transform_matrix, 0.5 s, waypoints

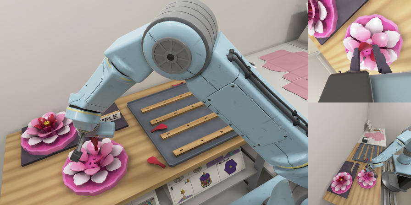R 537 382 121, 45 6 -89, -35 -91 -24, 29. Base. Camera -27 386 615, 74 -32 -59, -45 -89 -8
matrix: 0.824 -0.348 0.447 0.537 -0.417 -0.907 0.063 0.382 0.384 -0.238 -0.892 0.121; gripper: 0.029
base: 0.000 0.000 0.000

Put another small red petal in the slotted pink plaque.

matrix: 0.863 -0.219 0.455 0.540 -0.256 -0.966 0.022 0.405 0.435 -0.136 -0.890 0.090; gripper: 0.021
